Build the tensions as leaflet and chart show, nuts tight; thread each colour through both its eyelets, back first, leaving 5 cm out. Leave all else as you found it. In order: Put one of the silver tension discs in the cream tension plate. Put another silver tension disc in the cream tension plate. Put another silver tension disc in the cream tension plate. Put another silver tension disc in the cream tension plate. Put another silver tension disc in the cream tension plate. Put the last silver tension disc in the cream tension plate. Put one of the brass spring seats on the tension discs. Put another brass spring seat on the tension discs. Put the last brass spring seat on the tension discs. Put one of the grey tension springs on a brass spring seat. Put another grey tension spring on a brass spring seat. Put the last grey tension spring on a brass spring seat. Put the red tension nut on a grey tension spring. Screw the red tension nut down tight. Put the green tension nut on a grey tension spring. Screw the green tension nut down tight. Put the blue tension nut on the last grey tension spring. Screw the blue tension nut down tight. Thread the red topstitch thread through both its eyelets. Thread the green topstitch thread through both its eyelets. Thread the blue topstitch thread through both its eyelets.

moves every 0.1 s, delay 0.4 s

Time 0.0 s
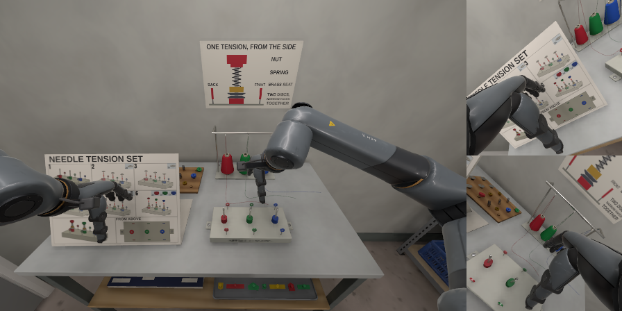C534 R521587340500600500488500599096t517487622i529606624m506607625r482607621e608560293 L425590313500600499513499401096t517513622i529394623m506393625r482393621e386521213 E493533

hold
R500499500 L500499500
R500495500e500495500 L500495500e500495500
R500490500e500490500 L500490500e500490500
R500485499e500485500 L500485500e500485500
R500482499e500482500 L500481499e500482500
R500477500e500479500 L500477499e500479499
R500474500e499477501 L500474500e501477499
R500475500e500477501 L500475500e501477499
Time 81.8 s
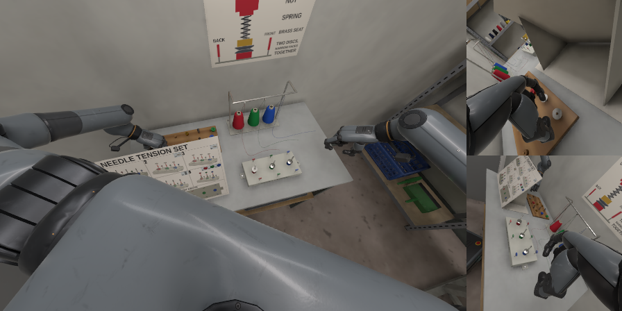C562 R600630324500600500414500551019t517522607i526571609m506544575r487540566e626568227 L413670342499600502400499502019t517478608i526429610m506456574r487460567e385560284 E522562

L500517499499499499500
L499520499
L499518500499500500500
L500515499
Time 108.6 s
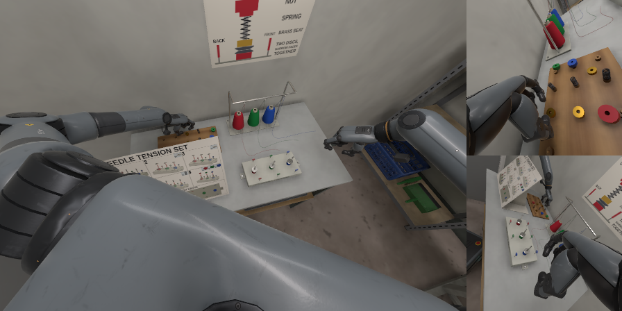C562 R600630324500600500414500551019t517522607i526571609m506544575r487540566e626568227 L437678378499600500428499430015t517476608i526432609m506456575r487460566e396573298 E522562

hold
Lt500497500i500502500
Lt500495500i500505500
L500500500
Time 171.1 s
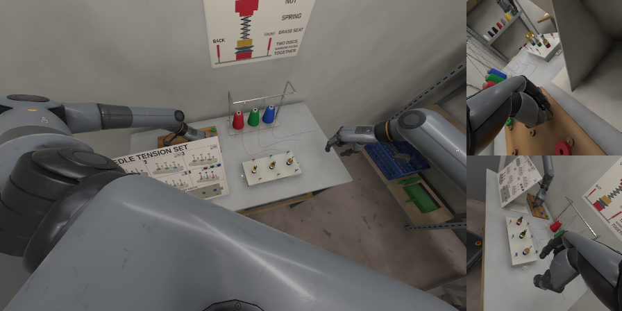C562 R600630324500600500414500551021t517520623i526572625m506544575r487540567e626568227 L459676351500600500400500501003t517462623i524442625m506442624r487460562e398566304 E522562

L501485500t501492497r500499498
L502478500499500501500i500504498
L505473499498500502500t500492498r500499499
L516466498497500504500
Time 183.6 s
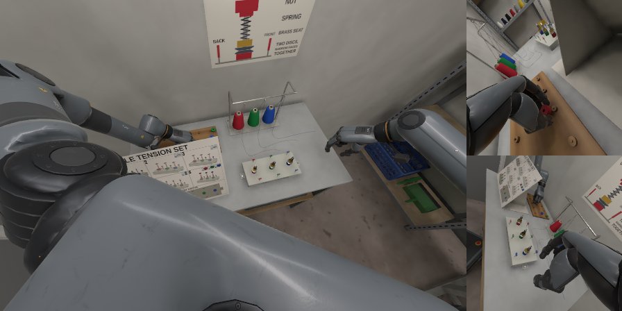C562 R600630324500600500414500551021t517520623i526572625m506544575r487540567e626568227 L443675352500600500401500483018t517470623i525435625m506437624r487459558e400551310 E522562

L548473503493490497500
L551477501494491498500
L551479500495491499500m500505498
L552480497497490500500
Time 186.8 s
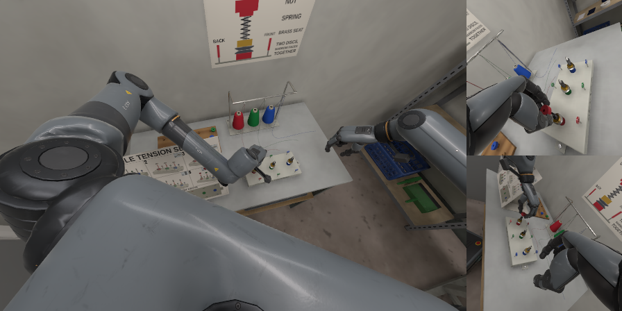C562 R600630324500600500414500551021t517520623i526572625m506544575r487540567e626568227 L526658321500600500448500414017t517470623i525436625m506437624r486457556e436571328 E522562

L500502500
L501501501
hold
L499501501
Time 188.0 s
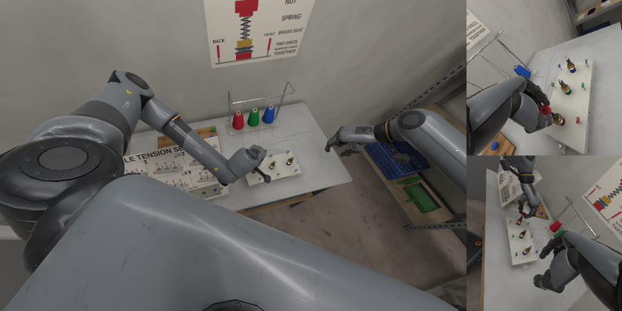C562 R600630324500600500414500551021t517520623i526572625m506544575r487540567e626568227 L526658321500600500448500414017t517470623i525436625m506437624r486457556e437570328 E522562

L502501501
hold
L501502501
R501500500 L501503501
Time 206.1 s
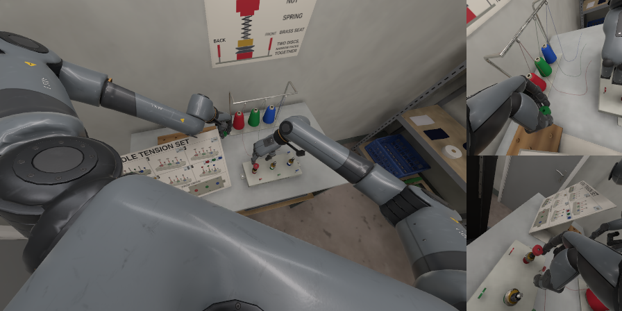C562 R535659328500600500401500487029t517520623i527589626m506544575r487540567e602589258 L492647353501598481450484415017t517471624i525438624m506437624r487458556e408545316 E522562

R483499501i499482497
R478500516i500501500 L497503504
R483501516i501508501
R492499510i501511502 L494501502500499500500
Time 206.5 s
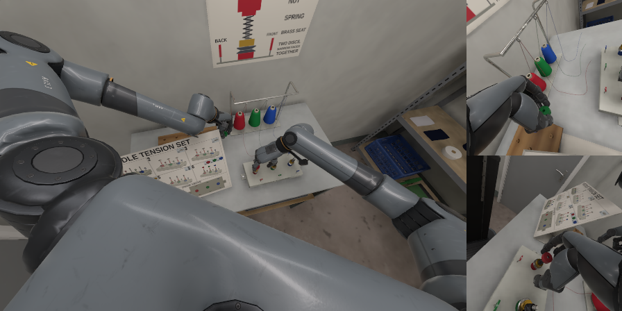C562 R534660320501600500401501488021t517520623i526572625m506544575r487540567e604591256 L493646354501598481449484415017t517471624i525438624m506437624r487458556e408546318 E522562

Ri501506501
Ri500502500 L503498497
R503500497 L504499498
Ri500499500
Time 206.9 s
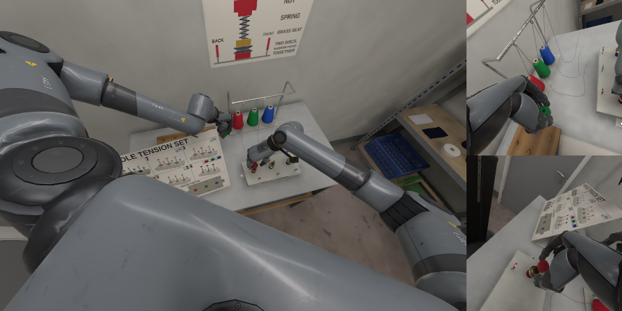C562 R527660323501600499401501486019t517521623i526569624m506544575r487540567e600591259 L492647353500598481449484415017t517471624i525438624m506437624r487458556e408545316 E522562

R499501502
R499501502
hold
hold
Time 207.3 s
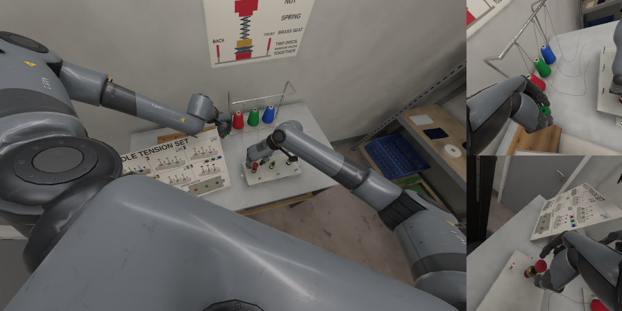C562 R527659323501600499401501486021t517521623i526572625m506544575r487540567e599592261 L491646354500598482450484415017t517471624i525438624m506437624r487458556e407546318 E522562

R501500499
hold
Rt500505500i500495500 L500500500500501500500
hold
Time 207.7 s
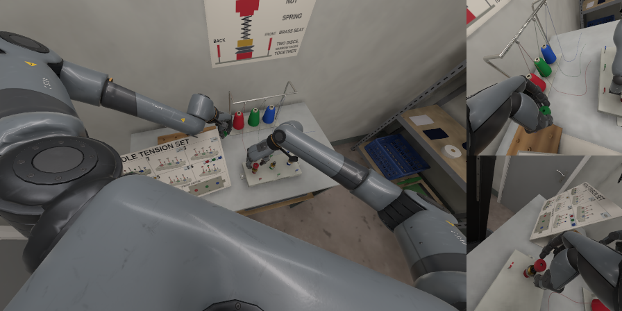C562 R527660323501600499401501486021t517520623i526572625m506544575r487540567e599592260 L492647354500598481450484415017t517471624i525438624m506437624r487458556e408546317 E522562

Ri500495500
Rt500504500i500495500
Rt500503500i500495500
Rt500504500i500499500
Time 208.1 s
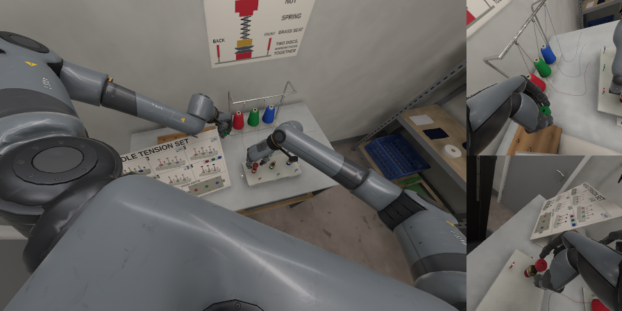C562 R527660323501600499401501486018t517522623i526570625m506544575r487540567e599592260 L492647354500598481449484415017t517471624i525438624m506437624r487458556e408545317 E522562

Rt500504500
Rt500505499i499492498m500500499r500500499
Rt501517495i498479493m500500497r500500497 L500500500
Rt502521493i498475491
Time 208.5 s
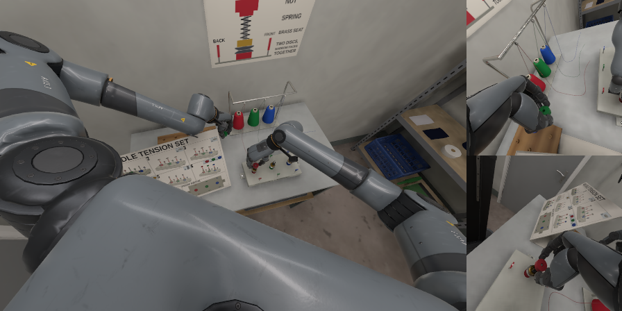C562 R527660323501600499401501486012t517527624i525566625m506544575r487540567e599592260 L492646354500598481449484415017t517471624i525438624m506437624r487458556e408546317 E522562

R501500500500509500500t502514496i499483494m500500497r500500497
R501500500500526499500t503512497i499485495m500500497r500500497
R502500500501539499500i499486495m500500497r500500497
R502500499502542500500t505514496i499485495m500500497r500500497
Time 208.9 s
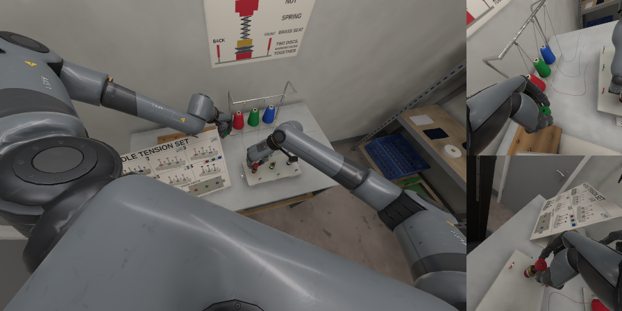C562 R527660323501600499401501486008t515529623i525564625m506544573r487540565e599592260 L492647354500598481449484415017t517471624i525438624m506437624r487458556e408546317 E522562

R502500499501542500500t505517494i498482493m500500497r500500497
R501500500501542499500t505520493i498479491m500500497
R500499499501543499500t506523492i498475489m500500497r500501497e476534459
R500499499501543499500t507526490i498474488m500500497
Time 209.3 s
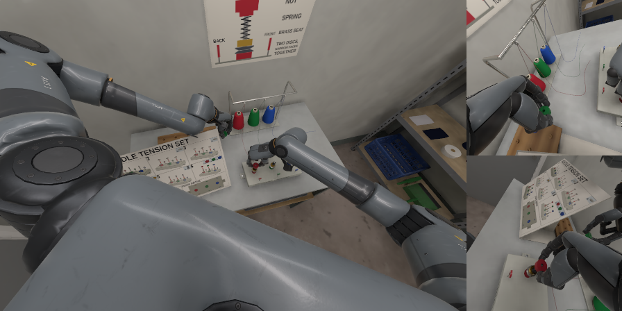C562 R528660323501600499406501535008t515529623i525563625m506544569r487540561e603596249 L492647354500598481449484415017t517471624i525438624m506437624r487458556e408545318 E522562

R500499499501543499500t509529488i498472486m500500497
R500498499502543499500m500501498r500501499
R500498499501534499500
R499498499501517499500m500501499r500501499
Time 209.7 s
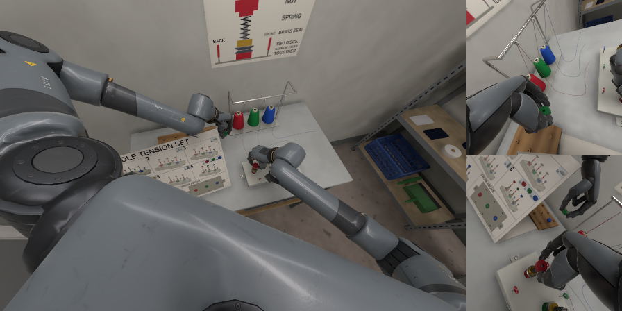C562 R528660323501600498446502584007t513529623i525562624m506544566r487541558e595609232 L492647354500598481449484415017t517471624i525438624m506437624r487458556e408546317 E522562

R499498500
R500498500500500499500
Rt513528489
Rt507515496i499485495
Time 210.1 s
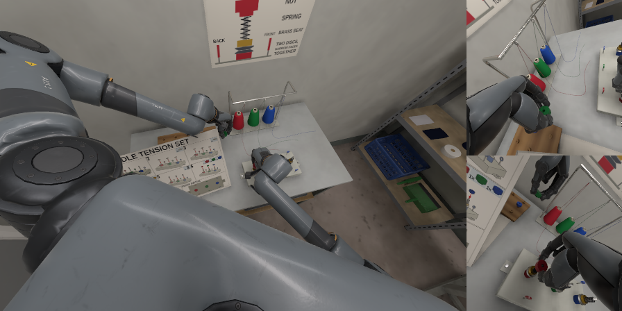C562 R529660322501600499489501599006t511530622i525562624m506545564r487542557e581617224 L492647354500598481449484415017t517471624i525438624m506437624r487458556e408546317 E522562

Rt499500500i500499500
Rt499499500i500501500
Rt500499500i500501500
Rt501499500i500502500
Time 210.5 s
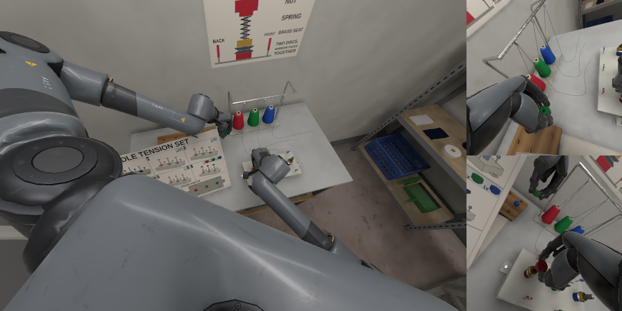C562 R528660322501600499489501599007t512530622i525562624m506545563r486542556e581617224 L492647354500598481449484415017t517471624i525438624m506437624r487458556e408546317 E522562

Rt501498500i500502500
Rt503492500i501508500m500499504r500499504
Rt505492500i501508500m500498507r500498506
Rt504495501i500506500m500499508r500498507
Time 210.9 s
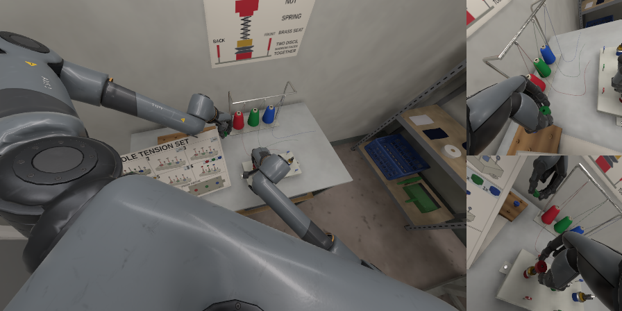C562 R528660322501600499489501599011t511527623i525564625m506545563r486542556e581617224 L492647354500598481449484415017t517471624i525438624m506437624r487458556e408546317 E522562

Rt503498501m500500507r500499506
R500500500500490500500m500500505r500500504
R500501501499473500500m500500503r500500503
R501501501499460501500
R501500501499456501500m500500501
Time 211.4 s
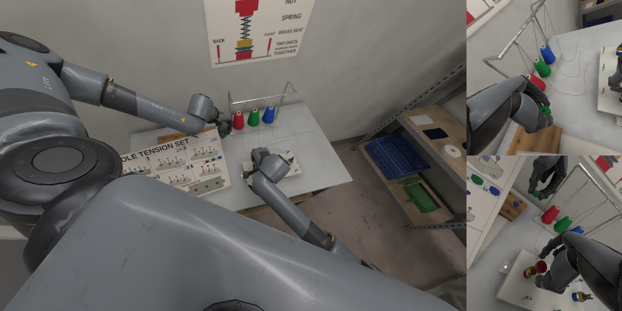C562 R528660322501600499489501599021t515520623i526572625m506544570r487540563e581617224 L492647354500598481449484415017t517471624i525438624m506437624r487458556e408546317 E522562

R501500501499456501500
R500500502499456501500
R499500501498456501500
R499499501498456501500
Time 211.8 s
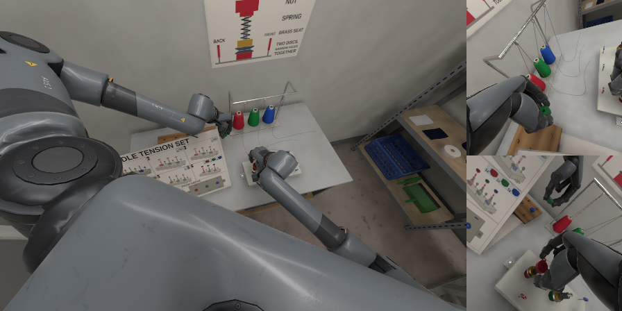C562 R528660323502600499449502586021t516520624i526572625m506544574r487540566e595609233 L492647354500598481449484415017t517471624i525438624m506437624r487458556e408546318 E522562

R500499501498455502500
R499499501499456502500
R499499500499456501500
R499498500498455501500
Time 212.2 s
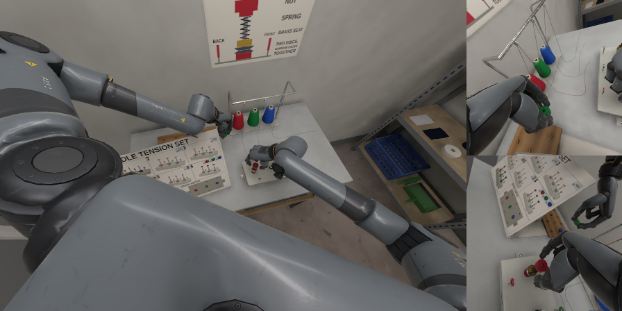C562 R527660323502600499407503536021t516520624i526572625m506543575r487540567e604594251 L492647354500598481449484415017t517471624i525438624m506437624r487458556e408546317 E522562

R498498500498465501500
R498499500499483500500
R500500499
hold
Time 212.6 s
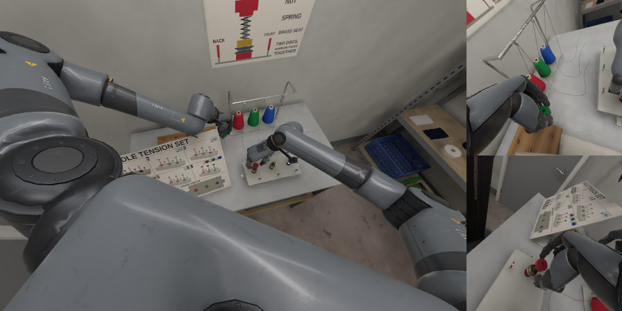C562 R527660323501600500404501472021t516520624i526572625m506543575r487540567e596588266 L492647354500598481449484415017t517471624i525438624m506437624r487458556e407546317 E522562

hold
hold
hold
R499500501
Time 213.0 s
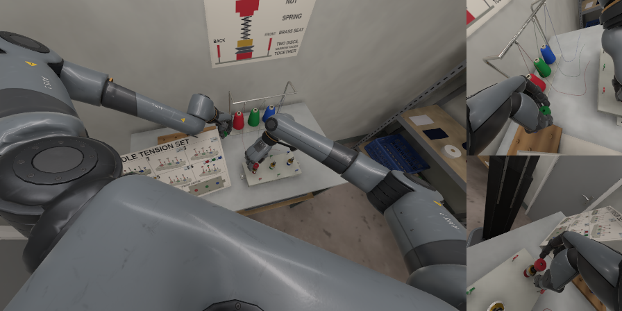C562 R527660323501600499413500450021t516520624i526572625m506543575r487540567e593587270 L492647354500598481449484415017t517471624i525438624m506437624r487458556e408546317 E522562

hold
R500499500
hold
hold
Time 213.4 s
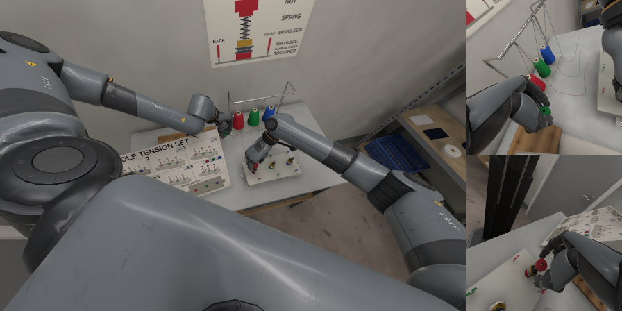C562 R527660323501600499413500450021t516520624i526572625m506543575r487540567e593587270 L492647354500598481449484415017t517471624i525438624m506437624r487458556e408546317 E522562

R500500499
R500500498501500501500t501504500i500498500
Rt501506500i500496500
hold
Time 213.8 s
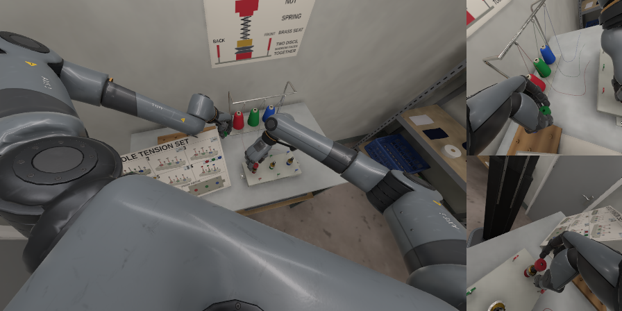C562 R526660323501600499413500450021t516520624i526572625m506543575r487540567e593587270 L492647354500598481449484415017t517471624i525438624m506437624r487458556e408546317 E522562

Rt500505500i500496500
R500499500t500504500i500496500
Rt500504500i500496500
Rt500504500i500496500
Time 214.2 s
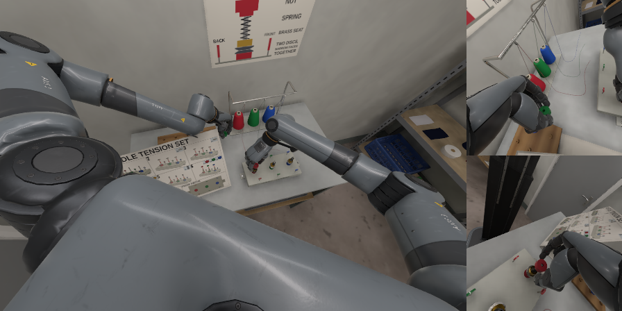C562 R526660323500600500413500450015t517525624i526569625m506543575r487540567e594587269 L492647354500598481449484415017t517471624i525438624m506437624r487458556e408546317 E522562

Rt500506499i499495499
Rt502518494i499484494m500500497r500500498
Rt503529488i498473488r500500497
Rt504531487i498471486m500500497
Rt504531487i498470486m500500497r500500497
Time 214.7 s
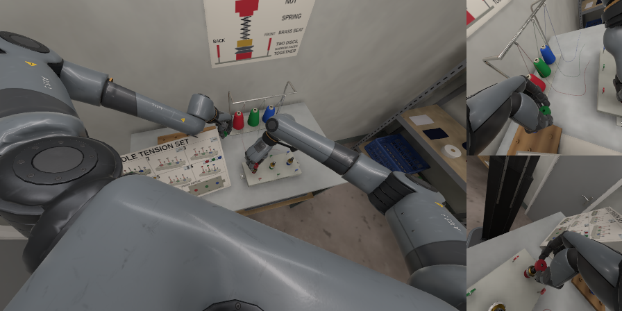C562 R526660323500600500413500450010t517528624i525566625m506543575r487540567e594587269 L492647354500598481449484415017t517471624i525438624m506437624r487458556e408546317 E522562

Rm500500497r500500497
Rm500500497
Rm500500497r500500497
R499499501500501500500
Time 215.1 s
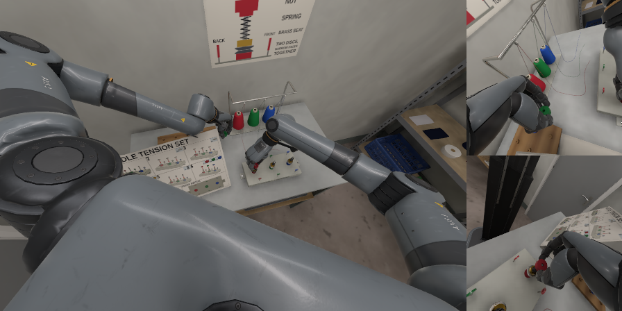C562 R527660323500600499413500450006t515531623i525564624m506544571r487540563e594587269 L492647354500598481449484415017t517471624i525438624m506437624r487458556e407546317 E522562

R499499501500509500500t508530488m500500497r500500497
R500499501500518500500
R500499501501522500500t509529488m500500497r500501498
R500499501501523500500
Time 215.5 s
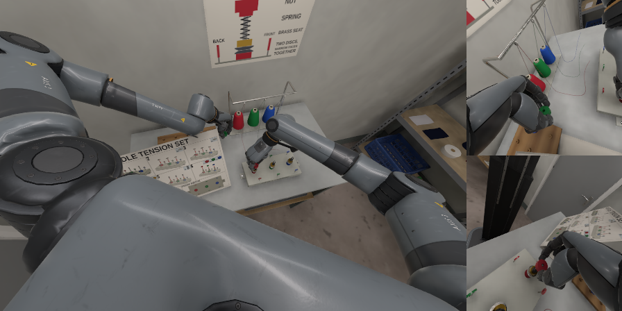C562 R527660323500600499413500451006t513531623i525564624m506544568r487540560e594587269 L492647354500598481449484415017t517471624i525438624m506437624r487458556e407546317 E522562

R500500502501524500500
R500500502500524500500t512529488m500501499r500501499
R501499501500523500500
R501500501501523500500
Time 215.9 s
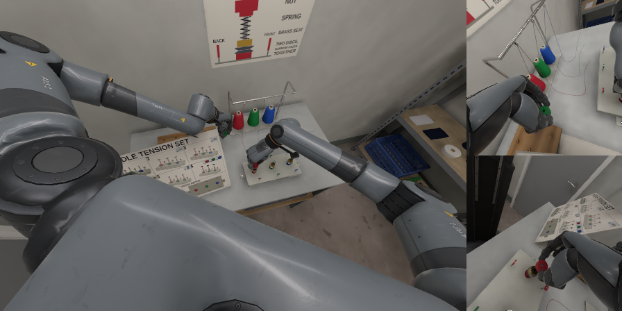C562 R527660323500600499402500479005t512532623i525563624m506544565r487541558e599589263 L492647354500598481449484415017t517471624i525438624m506437624r487458556e407546318 E522562

R501500501501523499500
R501499501501522499500
R501499501500514500500
Rt513530488r500501500
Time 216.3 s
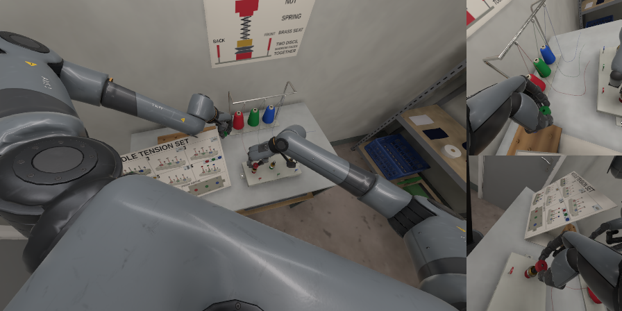C562 R527660323500600499401500514006t512531623i525563624m506545564r487542557e604592255 L492647354500598481449484415017t517471624i525438624m506437624r487458556e408546317 E522562

R501500501500501500500
hold
R501499500501502500500
R501500500501510500500
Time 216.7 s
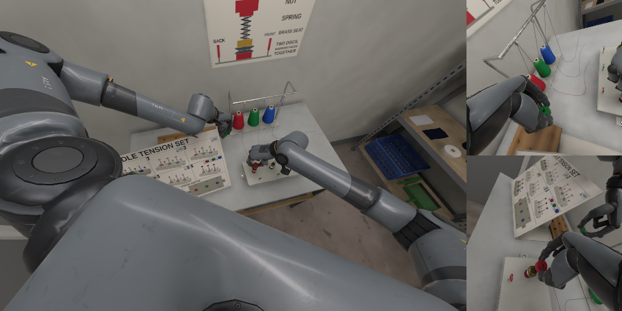C562 R528660323500600499406501534006t512531623i525563624m506545564r487542557e605594250 L492647354500598481449484415017t517471624i525438624m506437624r487458556e408546318 E522562

R501500500500519499500t513530487
R502499500500523499500
R502500500500522500500
R501499500500514500500
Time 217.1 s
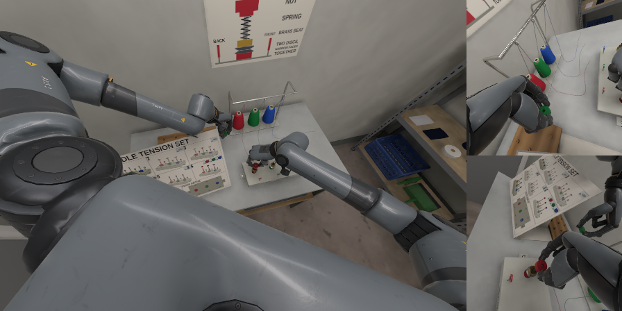C562 R528660323500600500408500540006t513531623i525563624m506545564r486543557e605595248 L492647354500598481449484415017t517471624i525438624m506437624r487458556e408546317 E522562

Rt514530487
hold
hold
R501500500500510500500
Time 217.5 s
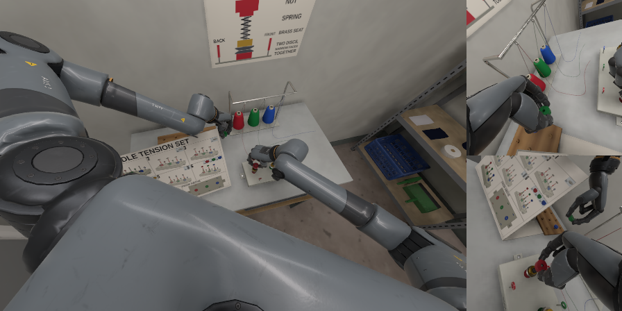C562 R528660323500600499423501563006t513531623i525563624m506545564r486543557e603600241 L492647354500598481449484415017t517471624i525438624m506437624r487458556e408546318 E522562

R501499500501520499500
R501499499501524499500t515531486
R501499499500523500500
R501499499500515500500
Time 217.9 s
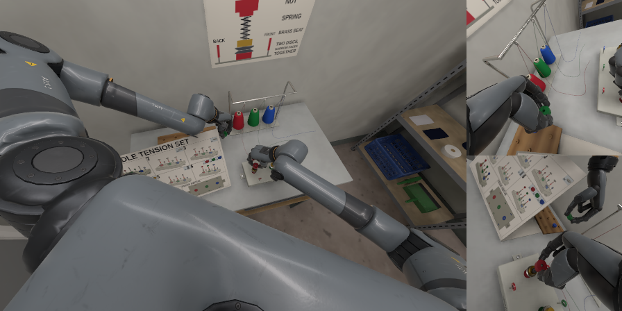C562 R528660323500600499426501568006t513531623i525563624m506545564r486543557e602602239 L492647354500598481449484415017t517471624i525438624m506437624r487458556e408546317 E522562

hold
R500499500
hold
R500499500500502500500
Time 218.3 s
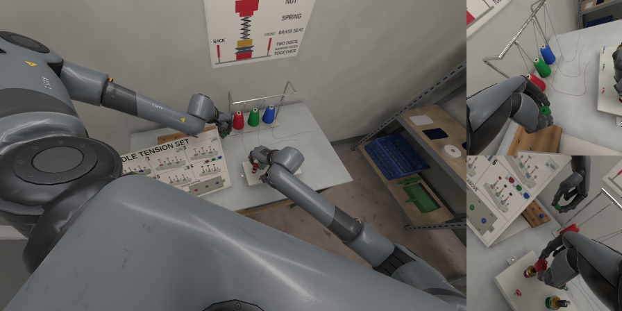C562 R529660323500600499449501586006t513531623i525563624m506545564r486543557e596608232 L492647354500598481449484415017t517471624i525438624m506437624r487458556e408546317 E522562

R500499500500511500500t516531486i498471486
R500499499500520499500
R500499499500524499500
R500499499500523500500
R500499499501514500500
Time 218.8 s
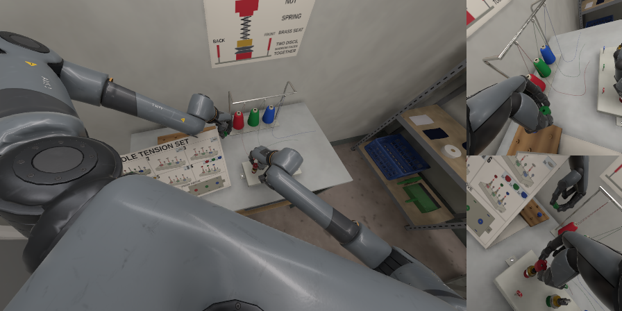C562 R528660323500600499451501587006t513531623i525563624m506545564r486543557e594610230 L492647354500598481449484415017t517471624i525438624m506437624r487458556e408546317 E522562

R495499497500505500500
R493499497500501500500
Lt501487497i500507498m500506498r500499500
hold
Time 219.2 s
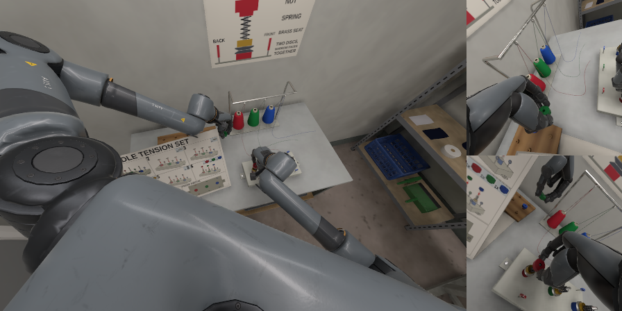C562 R530660323500600499481501598005t517532623i525562624m506545563r486543557e585615225 L492647354500598481449484415017t517471624i525438624m506437624r487458556e407546317 E522562

Rt509523492i498479491 L498498499
Rt503508498i499492498 L498492499
R493497497t500499500i500501500 L498485499501500499500
R493488497t501499500i500501500 L498482498504500498500
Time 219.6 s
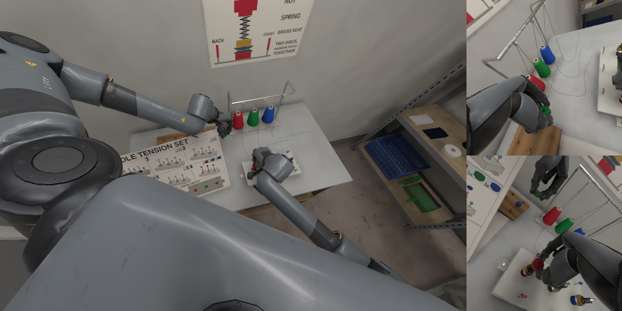C562 R530660323501600500483500599005t518532623i525562624m506545563r486543557e585615225 L492647354500598481449484415017t517471624i525438624m506437624r486458556e407546317 E522562

R495479498499498501500t502499500i500501500 L497482497508500496500
R499476499500494501500t502499499i500501499 L496482496513502494500
R506481499501489500500t500493500i501507500m500499504r500499503 L495483495515503493500
R515489498501485500500t500491500i501508500m500500506r500498506 L496484494516504492500
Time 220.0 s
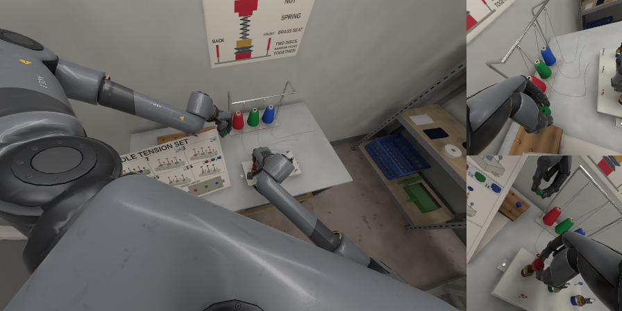C562 R529659322501600500483501599008t516530623i525564625m506545564r486543557e585615225 L492643354501598483449485415017t517471624i525438624m506437624r486457556e405543315 E522562

R522495498501483501500t499493501m500501507r500497507 L499486493516505492500
R528498498501483501500i500503501m500500506r500499506 L505488492513508494500
R531500498501483500500m500500505r500500504 L514491491509511496500
R533499498501483500500m500499504r500500503e519484498 L530497490502510499500e511507515
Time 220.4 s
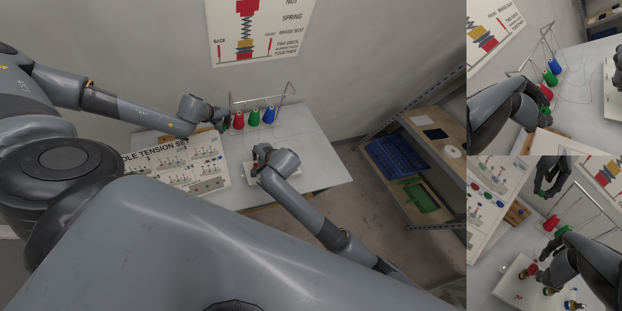C562 R531650322500600501472499596013t518526623i525567624m506544565r487542558e593612227 L491635353509600502446507416017t517471624i525438624m506437624r486457556e398543307 E522562

R533497497501482500500e534467500 L545503490494507503500
R532495497500482499500e539457506 L552507489491504506500
R534492499500483499500 L552511486491502507500
R531490499499483500500 L550513482492500507500
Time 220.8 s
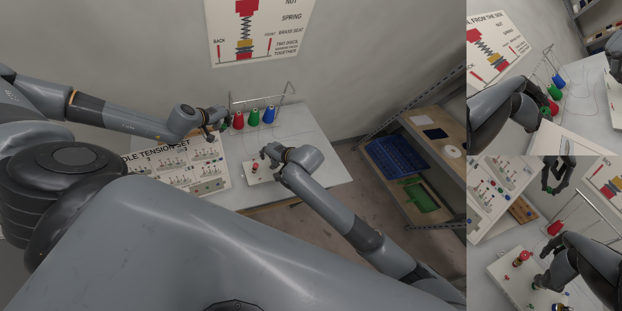C562 R543649322500600503448498585021t517521624i526572625m506544573r487541565e605603224 L495630350518597517438524426017t516471624i525438624m506437624r486457556e397545307 E522562

R528487498499483499500 L547514480493497506500
R526485499499483499500 L545515478494496505500
R526485500498483499500 L545517478496495504500e553520519
R526485501497482500500 L544520477498493504500
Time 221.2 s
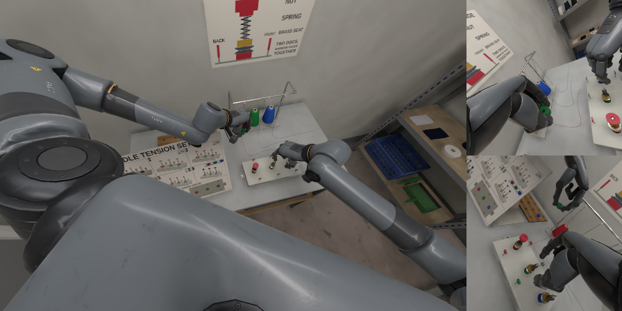C562 R556647320501600504427498569021t517521624i526572625m506544575r487540567e618586226 L516634344511599503432510427017t516471624i525438624m506437624r486457556e415551322 E522562

R526485502497483500500 L542522477499492504500
R522488502498485500500 L533523479502490502500
R516491501498489500500 L522522484505490501500
R508495500498494500500 L510520491504494500500t503487496m500507498e521520494
